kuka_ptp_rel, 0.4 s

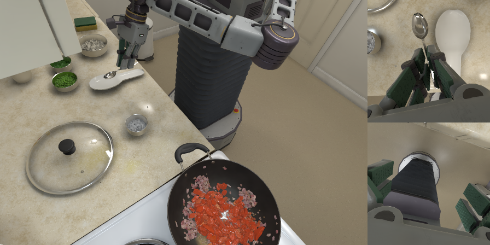R joints 121 32 -84 113 -57 100 -95, 376 -30 315, 0 0 -100, 0 -100 0, 112. L joints 86 43 -79 104 68 -90 -111, 630 154 122, 37 5 -93, 17 -99 2, 8. Torso joints 341. Camera 869 752 637, -40 -44 -80, -81 58 8

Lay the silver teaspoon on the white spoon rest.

L: PTP_REL {A1 -1.61, A2 -4.21, A3 -2.69, A4 -1.95, A5 -1.95, A6 5.17, A7 -5.00}
L: GRIP(6.8)
